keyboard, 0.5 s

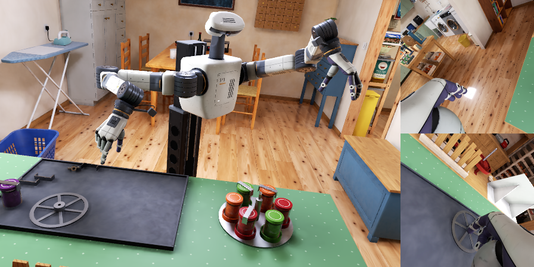R -265 524 910, -15 99 6, -33 1 -95, 53, tips 15 0 125, 15 93 125, 6 43 74, -10 40 66, -21 39 59. L 522 269 1041, 0 100 0, -75 0 66, 96, tips 15 12 123, 21 -106 124, 4 -106 125, -13 -107 122, -28 -104 102. Base. Camera 684, 4 42 91, 100 -9 0

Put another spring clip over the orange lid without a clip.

R> a69 f14 w3 i3 e19 j6
